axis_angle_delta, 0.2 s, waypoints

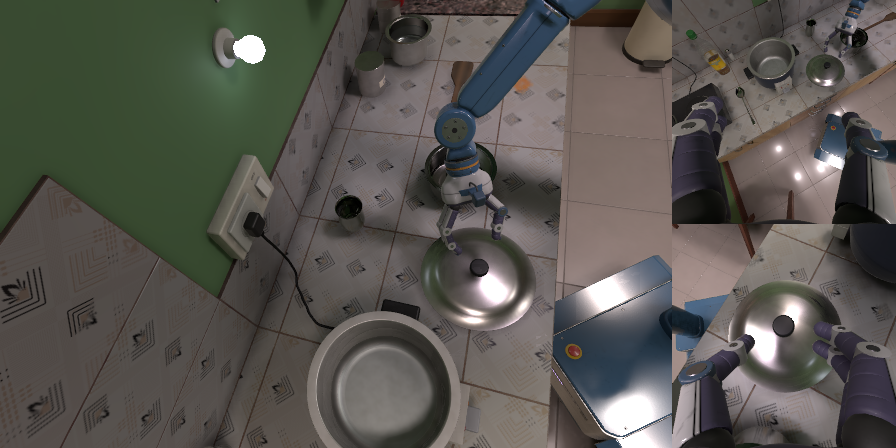R 522 -319 119, 8 59 -80, 99 -15 -1, 65, tips 0 -42 146, 12 40 147, -12 40 147. L 566 192 519, 31 -60 -73, -93 -35 -11, 126, tips 0 75 145, 12 -74 147, -12 -74 147. Camera 788 -39 871, -3 -51 -86, -91 37 -18

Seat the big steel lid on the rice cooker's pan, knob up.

right position: -0.2 0.0 -0.4; rotation: -0.59 0.23 0.78 0.7; gripper: 6.5; thumb: 0.0 0.0 0.0; index: 0.0 0.0 0.0; middle: 0.0 0.0 0.0
left position: 0.0 0.0 0.0; rotation: -0.16 -0.54 0.82 0.1
